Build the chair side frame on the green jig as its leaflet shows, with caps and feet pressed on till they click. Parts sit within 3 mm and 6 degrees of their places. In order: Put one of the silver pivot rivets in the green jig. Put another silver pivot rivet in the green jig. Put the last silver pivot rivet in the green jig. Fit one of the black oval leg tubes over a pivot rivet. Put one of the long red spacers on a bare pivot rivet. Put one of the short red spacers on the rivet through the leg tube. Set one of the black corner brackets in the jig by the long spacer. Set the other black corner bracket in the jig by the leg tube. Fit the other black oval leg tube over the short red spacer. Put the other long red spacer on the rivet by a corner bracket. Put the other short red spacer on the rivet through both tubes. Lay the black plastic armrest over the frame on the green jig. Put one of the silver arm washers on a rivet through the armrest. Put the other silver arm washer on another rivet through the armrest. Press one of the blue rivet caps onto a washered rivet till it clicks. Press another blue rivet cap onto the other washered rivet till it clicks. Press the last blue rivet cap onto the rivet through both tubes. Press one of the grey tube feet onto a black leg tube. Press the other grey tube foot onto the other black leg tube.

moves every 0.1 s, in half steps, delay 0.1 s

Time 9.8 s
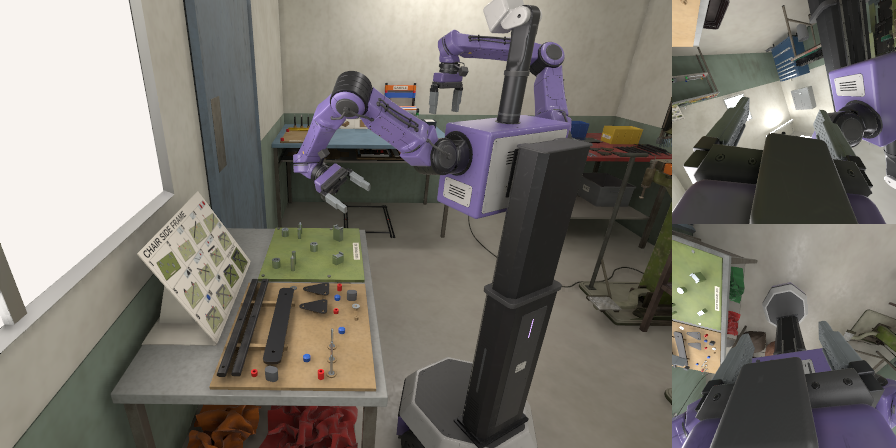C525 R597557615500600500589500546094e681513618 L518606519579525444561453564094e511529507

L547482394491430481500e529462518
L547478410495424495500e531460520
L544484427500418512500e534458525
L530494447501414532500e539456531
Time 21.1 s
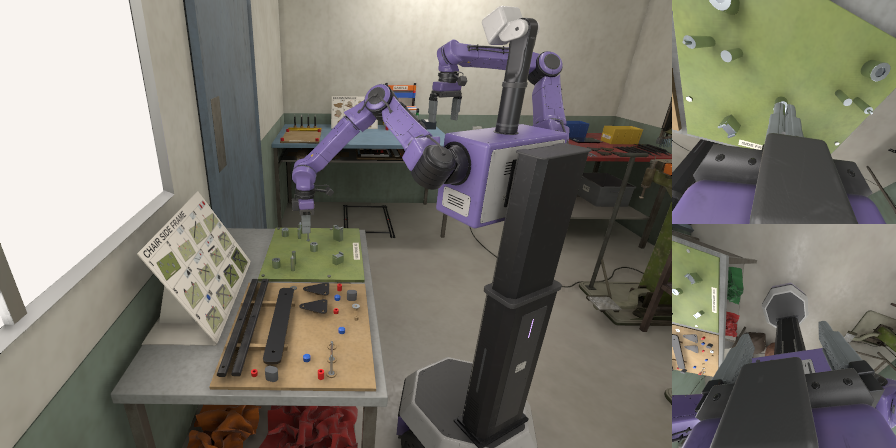C525 R597564615500600500589500546094e681520618 L475656571500600499483501599004e537544573

L512502502
L514502502
L514502502
L514502502
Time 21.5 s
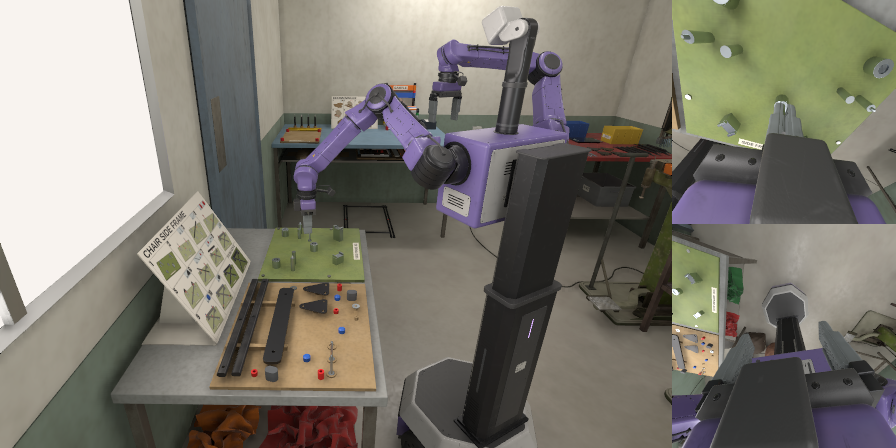C525 R597564615500600500589500546094e681520618 L477656571500600500483500599004e538543573

L514504502
L514506502
L512508500
L508510501
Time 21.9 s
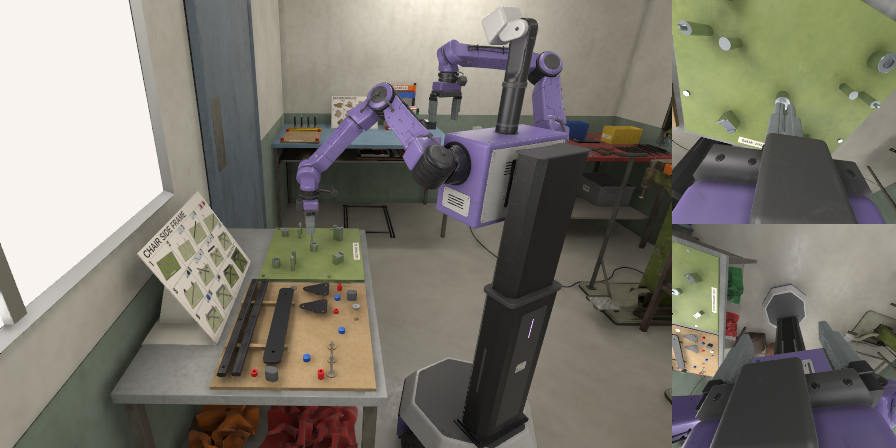C525 R597564614500600500589500546094e681520618 L479657571500600500483500599004e539543574

L504510499
L502512500
L500512500
L500512500
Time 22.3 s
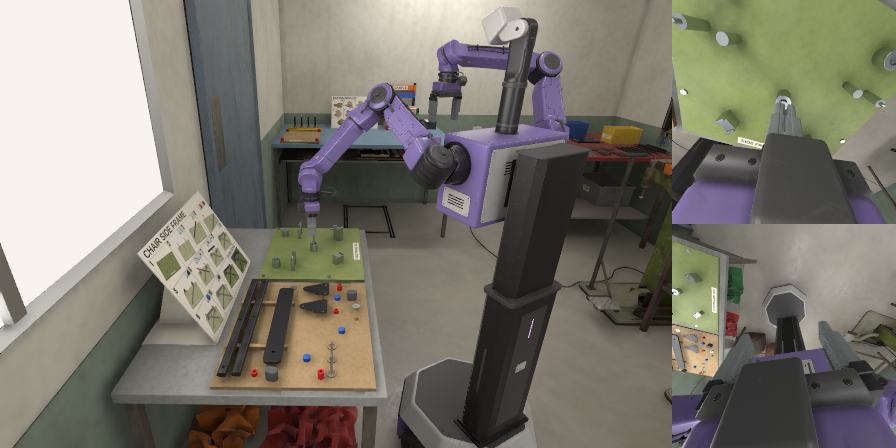C525 R597564614500600500589500546094e681520618 L480658571500600499483501599004e538544574

L500510500
hold
L500504500
hold
